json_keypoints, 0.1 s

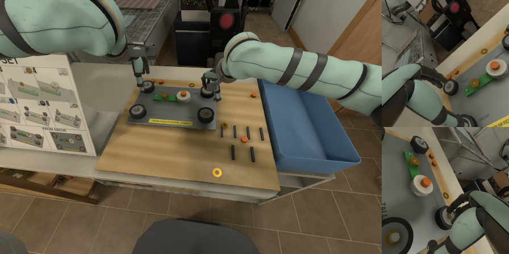R 581 2 94, -1 0 -100, 84 54 -1, 36, tips 13 5 97, 13 71 96, 5 37 63. L 529 198 183, 0 0 -100, -99 -17 0, 69, tips 13 2 105, 18 -80 106, 3 -80 106. Base. Head 7 42. Camera 196 11 444, 56 9 -82, 12 -99 -3
{"right": {"points": [582.1, 2.3, 214.2, 557.2, -13.5, 94.5, 604.5, 17.0, 93.9], "thumb": [13.2, 5.2, 96.8], "index": [13.1, 71.4, 96.0], "middle": [5.0, 36.7, 62.9]}, "left": {"points": [528.3, 197.9, 303.2, 484.9, 190.2, 183.1, 572.4, 205.4, 183.3], "thumb": [12.9, 1.6, 104.9], "index": [17.7, -79.6, 105.6], "middle": [3.3, -80.1, 105.6]}, "base": [0.0, 0.0, 0.000], "head": [0.127, 0.730]}

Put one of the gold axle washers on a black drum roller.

{"right": {"points": [625.8, -6.1, 201.4, 607.0, -18.4, 81.4, 643.9, 7.3, 81.4], "thumb": [13.3, 11.7, 92.4], "index": [13.1, 66.2, 92.8], "middle": [5.0, 36.1, 63.2]}, "left": {"points": [528.2, 198.0, 303.2, 485.0, 190.3, 183.1, 572.3, 205.4, 183.3], "thumb": [13.0, 0.8, 104.9], "index": [17.7, -79.8, 105.6], "middle": [3.4, -79.4, 105.6]}}
